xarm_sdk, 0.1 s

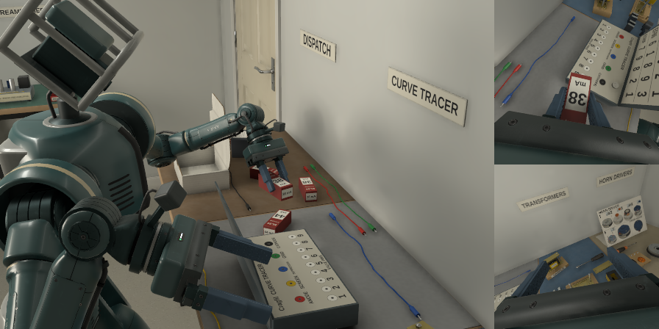R 407 -445 405, 93 0 -36, 1 -100 1, 110. L 430 335 172, 36 -53 -77, -83 -56 0, 37. Base. Camera 431 -998 785, -6 92 -38, 100 5 -3
right.set_servo_cartesian([407.4, -445.3, 405.2, 179.2, -69.1, 1.1])
right.set_gripper_position(850)
left.set_servo_cartesian([429.8, 334.8, 172.2, -179.8, -39.8, -56.2])
left.set_gripper_position(290)
base.move(0.0, 0.0, 0.0)

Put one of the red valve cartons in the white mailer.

right.set_servo_cartesian([407.4, -445.4, 404.8, 179.2, -69.1, 1.0])
left.set_servo_cartesian([393.6, 379.1, 175.2, -180.4, -39.5, -47.9])
left.set_gripper_position(275)
